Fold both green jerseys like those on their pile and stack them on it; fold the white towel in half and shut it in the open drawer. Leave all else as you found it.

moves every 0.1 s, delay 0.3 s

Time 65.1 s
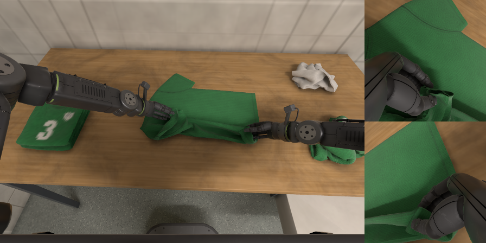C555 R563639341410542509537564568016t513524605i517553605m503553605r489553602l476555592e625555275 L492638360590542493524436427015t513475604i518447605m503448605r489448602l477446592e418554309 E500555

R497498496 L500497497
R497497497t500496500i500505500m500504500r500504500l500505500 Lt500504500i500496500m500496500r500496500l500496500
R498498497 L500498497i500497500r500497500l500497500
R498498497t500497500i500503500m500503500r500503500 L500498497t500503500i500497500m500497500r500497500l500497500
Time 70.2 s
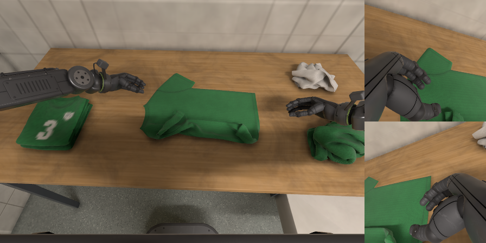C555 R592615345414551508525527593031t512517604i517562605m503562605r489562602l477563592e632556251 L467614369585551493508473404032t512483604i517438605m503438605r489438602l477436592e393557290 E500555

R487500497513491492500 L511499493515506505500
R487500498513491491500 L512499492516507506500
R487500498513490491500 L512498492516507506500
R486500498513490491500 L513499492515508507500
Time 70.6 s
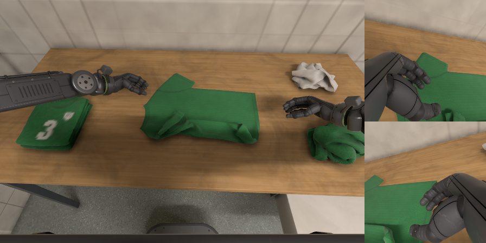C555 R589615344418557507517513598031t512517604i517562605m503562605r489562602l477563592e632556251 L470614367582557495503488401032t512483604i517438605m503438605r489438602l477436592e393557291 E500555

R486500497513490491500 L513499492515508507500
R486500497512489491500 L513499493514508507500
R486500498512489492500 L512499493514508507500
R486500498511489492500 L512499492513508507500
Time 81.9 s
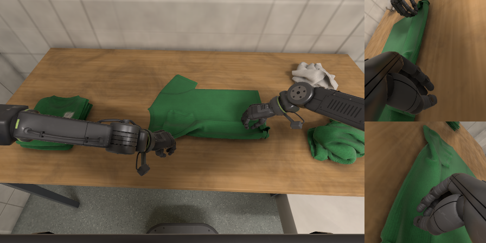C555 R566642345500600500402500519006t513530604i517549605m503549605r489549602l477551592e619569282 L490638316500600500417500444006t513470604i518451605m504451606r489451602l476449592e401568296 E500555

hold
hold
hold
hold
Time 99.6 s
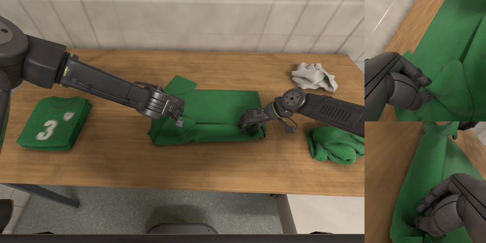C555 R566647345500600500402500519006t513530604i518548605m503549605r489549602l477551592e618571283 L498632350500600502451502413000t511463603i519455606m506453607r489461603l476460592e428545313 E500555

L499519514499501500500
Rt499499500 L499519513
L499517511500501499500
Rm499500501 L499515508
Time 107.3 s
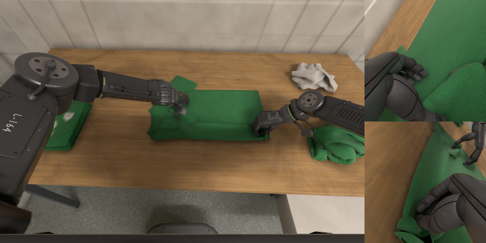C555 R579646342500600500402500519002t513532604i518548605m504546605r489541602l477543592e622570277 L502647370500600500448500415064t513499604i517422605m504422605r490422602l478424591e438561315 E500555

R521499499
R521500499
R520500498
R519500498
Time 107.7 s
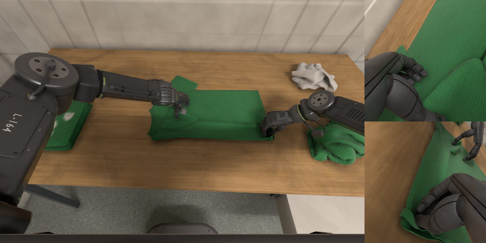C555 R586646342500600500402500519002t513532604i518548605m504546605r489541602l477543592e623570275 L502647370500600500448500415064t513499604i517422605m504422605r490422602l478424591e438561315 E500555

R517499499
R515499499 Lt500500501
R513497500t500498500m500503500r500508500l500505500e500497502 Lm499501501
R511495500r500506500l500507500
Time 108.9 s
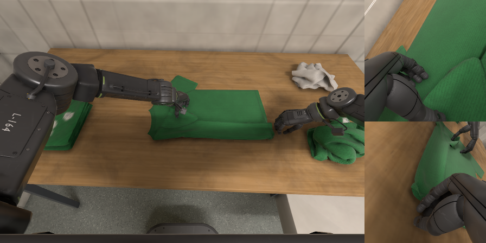C555 R598645342500600500402500519006t513530604i518548605m504549605r489549602l477550592e623569274 L502647370500600500448500415050t513491605i517430605m504426605r490427602l477428593e438561315 E500555

Li500504500m500506500r500508500l500506498
Ri500501500l500501500 Li500503500r500506500
R499495500500501500500 L499497499t500499500m500503500r500504500l500503500
R499490501500504500500t500499500m500501500r500501500l500502500 L499491499i500501500m500502500r500503500l499503500
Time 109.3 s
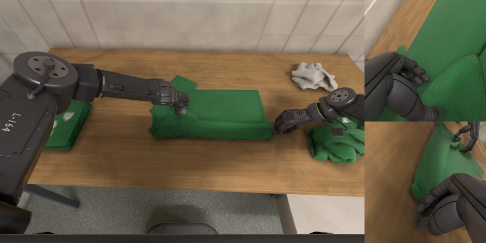C555 R598645342500600500402500519006t513530604i518548605m504549605r489549602l477550592e623569274 L502647370500600500448500415043t513488604i517434605m504432605r490436602l477435592e438561315 E500555

R499482503500507500500t500498500i500501500r500502500 L499484499i500501500m500502500r500503500
R499475504500510500500r500501500 L499476499501499500500t500502500i500495500m500497500r500492500l500492500
R498471507500512500500t500496500i500504500m500503500r500503500l500503500 L499472499t500508500i500490500m500491500r500486500l501487500
R498476506501511500500i500503500m500503500 L499477500t500511500i500487500m500487500r500486500l500485499
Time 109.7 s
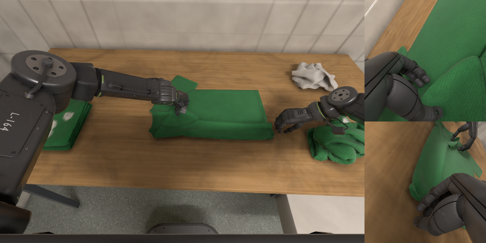C555 R598642343500600500403500523007t513529604i518549605m504549605r489550602l477552592e624567273 L502644370500600500448500415039t513487604i517436605m504435605r490440602l477439592e437559315 E500555

R498486504 Lr500488500l500491499
R499494501500503501500 Lm500495500
L500498499l500498499
Lt500501500
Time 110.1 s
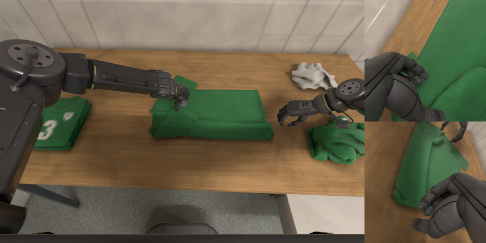C555 R598634345500600500406500535014t512526604i518552605m504552605r489553602l477555592e626564270 L502637370500600501449501414060t513497605i517424605m504424605r490426603l477423591e435555315 E500555

R499499499
hold
R499503499e499505502 L499503499e501505500
R499510499e499512502 L499511499e501512500
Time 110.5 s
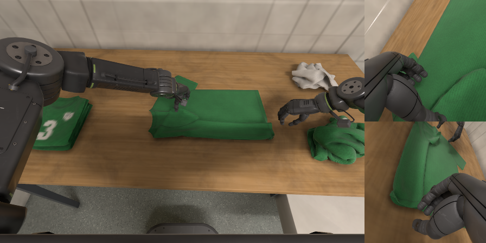C555 R598634345499600500406499535014t512526604i518552605m504553605r489553602l477555592e626564270 L502636370500600501449500414064t513499604i517423605m503422605r490422603l477424591e435554315 E500555

R499520499e499520502 L499520499e502521500
R499527499e499526502 L499527499e502527500
R499530499e499530502 L499530499e502531500
R499528499e499530502 L499529499e501530500
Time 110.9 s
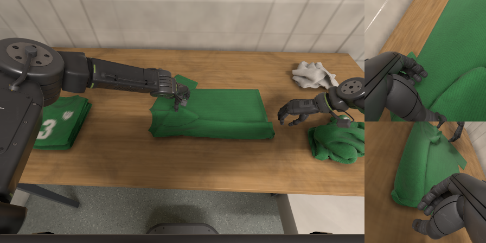C555 R598634345499600500406500535014t512526604i518552605m504553605r489553602l477555592e626564271 L502637370500600501449500414064t513499605i517423605m503422605r490422603l477424591e435555315 E500555

R499522499e500527501 L499523499e501525500
R499513499e500518501 L498517498e501518499
hold
Li501500500
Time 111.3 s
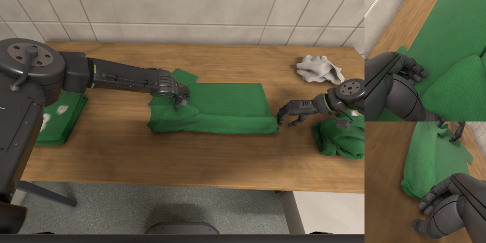C554 R598634346499600500406499535014t512526604i518552605m504553605r489553602l477555592e626564271 L502634371500600501449501414065t512500604i517423605m503423605r490422603l477424591e435553316 E500555

Lt502499501i501500500
hold
Ri500501500 Lt503498501
Rt500501501
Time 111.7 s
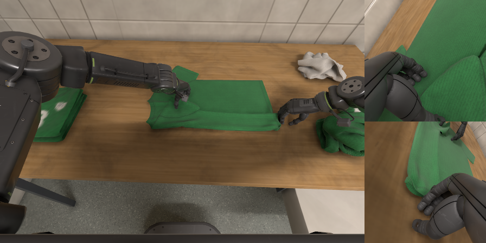C554 R598633346500600500406500535014t513525604i518552605m504552605r489553602l477555592e626564272 L503632372499600500449500414065t511500604i517422605m503422605r490422603l477424591e436552317 E500555

Ri500501501 Lm501501501 B502499497
Lt504498501 B511496484
B524491467
Rt500499500i500499499 Lt506493502m501498502 B534487454
Lt507489502i502498501 B536486452
Lt507486502m501495502 B530488459
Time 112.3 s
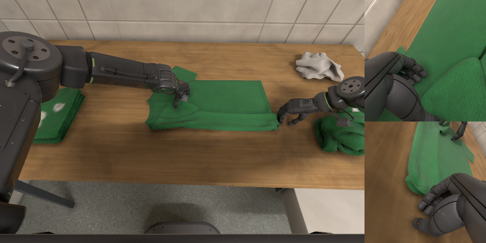C554 R598633347500600500406500535013t513527605i518554606m504553605r489553602l477555592e627564274 L502632372499600501449500414068t509504604i517423605m503424604r490422603l477424591e436552318 E500555

L500516498t507484502m500493502 B517493475
Rt500497500 Lt506483502i502495500m500492502
Rt499496500 Lt507482501m500492501
Rm500501501 Lt507482501m501493501
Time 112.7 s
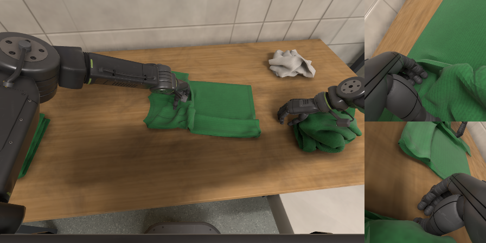C555 R598633346499600500406499535011t513529604i518553605m504553605r489553602l477555592e626564271 L502632372500600502449501414069t511507603i517425606m504427605r490422603l477424591e435552316 E500555

Rt500496501i500500501 Lt508484501
R501503502 Lt508485501i501501499
Rt501501500m500499500r500496500l500496499 Lt508484501
Rt501507498i500497499m500497499r500494500l500494499 Lt509484501i500502499m501498501
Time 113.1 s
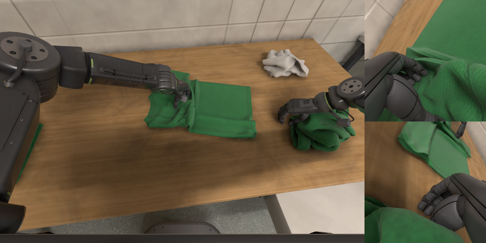C554 R598633346499600500406499535013t512527604i518552605m504552605r489553602l477555592e626564273 L502632372499600501449501414068t511501604i518420606m503421605r490422603l477424591e435552317 E500555

hold
Rt500498501i500501500m500501500r500503500l500503500 Lt509483501i499502500
Lm501499502l500498499
Lt510482501
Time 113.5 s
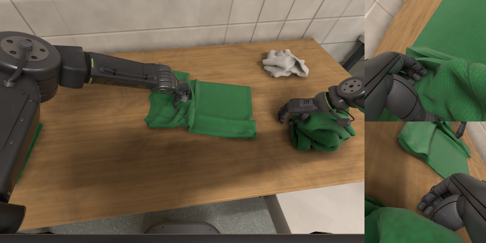C554 R598633346499600500406499535007t513531603i518551605m504550605r489548602l477550591e626564273 L502632372499600501449500414068t511501604i519421605m503421605r490422603l477423591e435552317 E500555

Ri500503501 Li500501501
R500501502t500495501 L500502502500500500500t510481501m501499502
Ll499497499
Rt500494501i500503501 Li499501500m501500501
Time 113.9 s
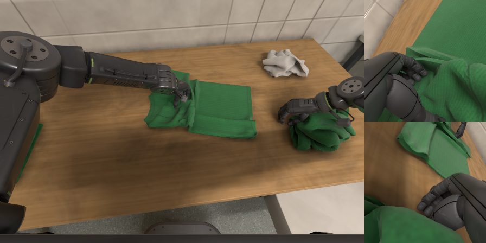C554 R598633346499600500406499535010t513529604i518551605m504552605r489553602l477554592e626564273 L502632372499600501449500414067t511501604i518422605m503421605r490422603l478424591e435552317 E500555

Rt499495501 Lt504491500
Rt498495501 Lt501495500
R500502499i500503500 Lt499499500m500500499
Lt498501500
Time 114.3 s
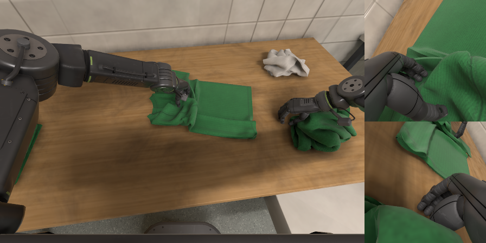C555 R598632346499600500406499535014t514526604i518552606m504552605r489553602l477555592e626564271 L502632371499600500449500414053t519488605i517423605m504422607r490422603l477422591e435551316 E500555

R497499500 L500502499t497503500
R492493502t498497500i500501500 L499500499t496505500m499500499
R488482504i500498500 L499498499t495507499
R486469504t499501500 L498496499t495508499m499501500
R486457504t501503500 L498495499t496508499
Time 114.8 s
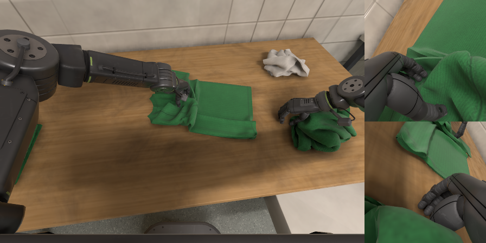C555 R597632346500600500406500535017t513524605i518555606m504552605r489553602l477555592e626564271 L502632371499600500449500414054t518489605i517423605m504422606r490422603l477421590e435551315 E500555

R486448504 L499495498
R486448504 Lt499503500
R486452504
R489466503
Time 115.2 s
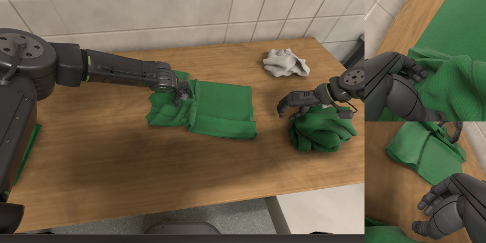C555 R593621347500600500406500535016t512524605i518553606m504552605r489553602l477555592e627560270 L502630371499600501449500414062t513498604i517423605m503422605r490422603l477421590e434550315 E500555

R493481501
hold
R499498499
hold
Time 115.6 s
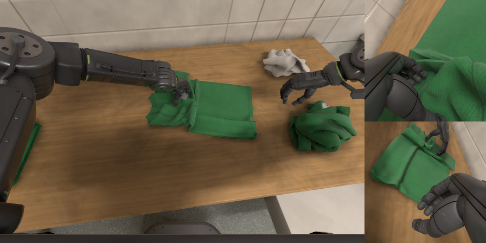C555 R589607349500600500406500535014t513526605i518553605m504552605r489553602l477555592e627558271 L502630371499600501449500414064t512499604i517423605m503423605r490422603l477421590e434550315 E500555

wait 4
L498500499
hold
hold
hold
R497499501t500499500m500501500r500501500l500501500
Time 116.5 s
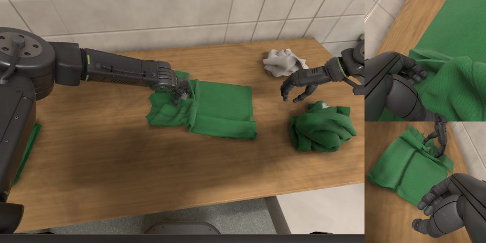C555 R589606349499600500406499535014t513526605i518553605m504552605r489553602l477555592e627557271 L502630371499600501449500414064t512499604i517423605m503423605r490422603l477421590e434550315 E500555

R495499503500501500500t500498500i500502500m500503500r500503500l500503500
R492499505t500497500
R490500507500502500500t500498500
R487501508500503500500t500496500i500504500m500504500r500504500l500504500
R485501508501505500500t500498500i500502500m500502500r500502500l500502500e496499509
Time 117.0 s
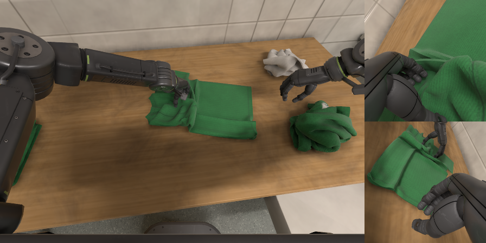C555 R588606349499600500407499536015t513525605i518553605m504553605r489554602l476556592e626557271 L502630371499600501449500414064t512499604i517423605m503423605r490422603l477421590e434550315 E500555

R482501508501506500500t500495500i500506500m500505500r500505500l500505500e496497509
R481502507501506499500t500499500i500502500m500501500r500501500l500501500
R481503505500507499500t500494500i500506500m500506500r500506500l500506500
R480503504500507500500t500498500i500501500m500501500r500501500l500501500
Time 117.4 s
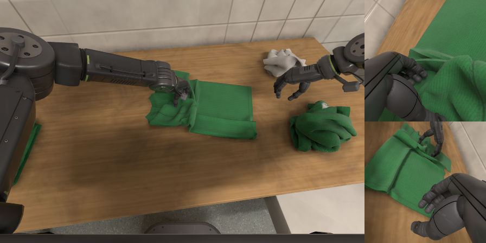C555 R584606353499600500408499540023t512521605i518557605m504557605r489558602l476560592e625557275 L502630371499600501449500414064t512499604i517423605m503423605r490422603l477421590e434550315 E500555

R479503503500508500500t500493500i500506500m500506500r500506500l501506500
R479504501501508500500t500499500i500501500m500501500r500501500l500501500
R478504500501509500500t500494500i500506500m500506500r500506500l500506500
R478505499500509500500t500499500i500501500m500501500r500501500l500501500
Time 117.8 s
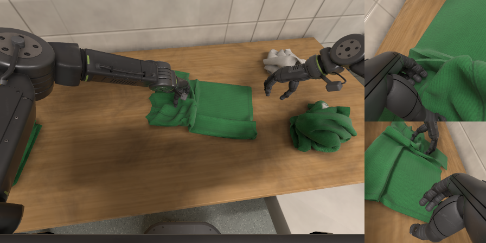C555 R577607355500600500412500547031t512517605i518562606m503562605r489562603l476564592e624557277 L502630371499600501449500414064t512499604i517423605m503423605r490422603l477421590e434550315 E500555

R477506497500510500500t500493500i500506500m500506500r500506500l500506500
R475507496500511500500t500499500i500501500m500501500r500501500l500501500
R470510493501513500500t500494500i500506500m500506500r500506500l500506500
R467513491500515500500t500498500i500501500m500502500r500502500l500501500
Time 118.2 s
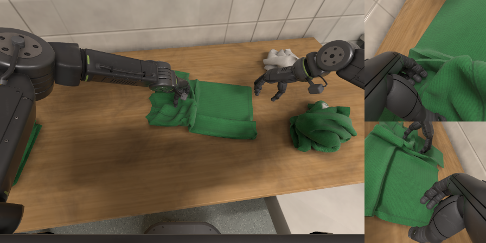C555 R570609355500600500418500557040t512513605i518566606m503566605r489566603l477568592e623558278 L502630371499600501449500414064t512499604i517423605m503423605r490422603l477421590e434550315 E500555

R467516490500516501500t500493500i500507500m500507500r500507500l501503500
R470519491500515501500t500498500i500502500m500502500r500502500
R477522493501511501500t500493500i500507500m500507500r500507500l501505499
R486524495500507500500l500504499
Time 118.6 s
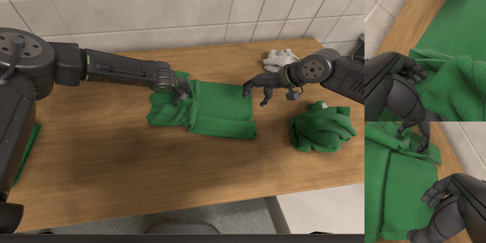C555 R561613354501600500426500567048t512509605i518570606m503570605r489571603l476573592e622558279 L502630371499600501449500414064t512499604i517423605m503423605r490422603l477421590e434550315 E500555

R493526497m500505500l499505498e495509506
R497526498e495507506
R499523499
R499518499
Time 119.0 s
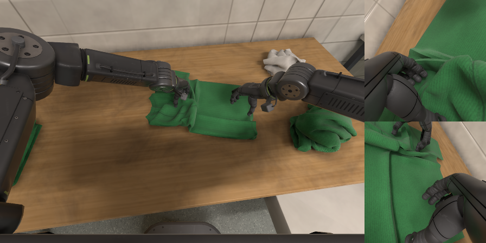C555 R553621351500600500437500578062t512502605i518577606m503577605r489577603l477577591e620562282 L502630371499600501449500414064t512499604i517423605m503423605r490422603l477421590e434550315 E500555

R499511499l500503499
Ri500501500
hold
hold
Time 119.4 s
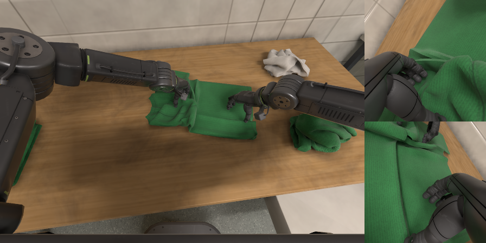C555 R553629351500600500438500578064t512501605i518577606m503578605r489578603l477577591e619564283 L502630371499600501449500414064t512499604i517423605m503423605r490422603l477421590e434550315 E500555

hold
R500500499 L500500499
L500501499
R499501499
R499501499 L499501498
R499501499 L499502498
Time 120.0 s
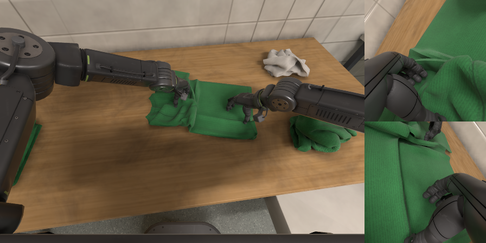C555 R553630351500600500437500578064t512501605i518578606m503578605r489578603l477580590e619564283 L502630371499600501449500414064t512499604i517423605m503423605r490422603l477421590e434550315 E500555

R499501499
R499502499 L499502499
hold
R500501499 L499502499
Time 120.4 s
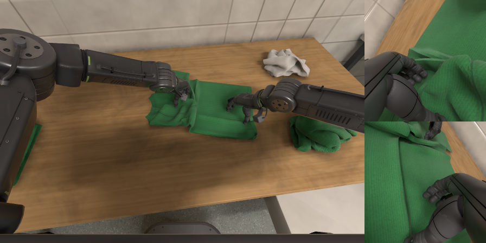C555 R553631351500600500438500578064t512501605i518578606m503578605r489578603l477580590e619565283 L502631371499600501449500414064t512499604i517423605m503423605r490422603l477421590e434551315 E500555

R500501499
R499501499t501499500 L499501499
R499501499 L499501499t501499500
Rt500503500i500499500m500499500r500496500l500496502
